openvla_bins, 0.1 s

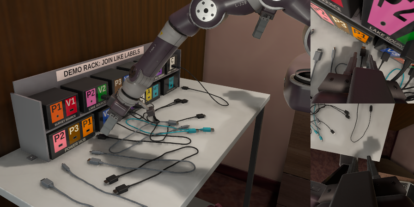R 416 -282 1226, -29 87 41, 20 -36 91, 29. L -157 80 988, -52 74 42, 21 -37 91, 32. Base. Camera 490, 1 -93 -38

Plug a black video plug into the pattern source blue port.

127 128 128 128 128 128 79 125 133 131 128 128 128 87 128 128 128
